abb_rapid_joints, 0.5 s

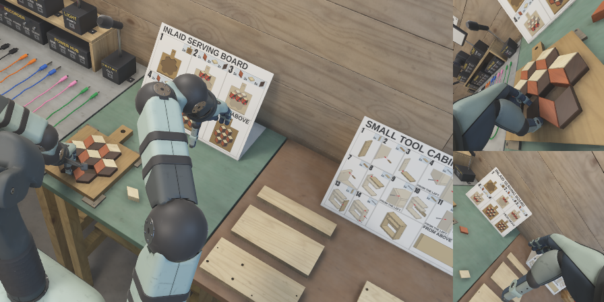R joints 161 4 52 73 66 -42 -23, 503 -62 415, 0 0 -100, 100 0 0, 81, tips 13 -10 103, 18 89 104, 3 90 105, -11 90 102. L joints 143 34 6 124 36 24 7, 462 356 34, 1 1 -100, -85 -52 -1, 15, tips 13 -20 104, 13 -58 105, 5 -38 52, -9 -36 47. Torso joints 687. Base. Camera -133 -423 1145, 61 29 -73, 53 -84 10
T_ROB_R: MoveAbsJ [161.0,4.0,52.1,73.5,66.2,-42.0,-23.2], vmax, fine, tool0;
T_ROB_R: g_MoveTo 80.6;
T_ROB_R: Set_thumb [12.5,-10.4,103.3];
T_ROB_R: Set_index [17.8,89.0,104.3];
T_ROB_R: Set_middle [3.3,89.6,105.3];
T_ROB_R: Set_ring [-10.5,89.9,102.2];
T_ROB_L: MoveAbsJ [142.7,34.3,6.5,124.3,36.4,24.1,6.8], vmax, fine, tool0;
T_ROB_L: g_MoveTo 15.4;
T_ROB_L: Set_thumb [12.6,-20.3,104.2];
T_ROB_L: Set_index [13.2,-58.5,105.2];
T_ROB_L: Set_middle [5.2,-38.1,52.4];
T_ROB_L: Set_ring [-8.8,-35.9,46.9];
Set_torso [686.8];
Set_base [0.0,0.0,0.0];

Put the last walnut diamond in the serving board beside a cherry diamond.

T_ROB_L: g_MoveTo 23.6;
T_ROB_L: Set_thumb [12.3,-14.5,104.3];
T_ROB_L: Set_index [13.1,-64.4,105.4];
T_ROB_L: Set_middle [5.2,-37.6,53.4];
T_ROB_L: Set_ring [-8.8,-35.4,47.9];
Set_base [-0.1,0.0,0.0];
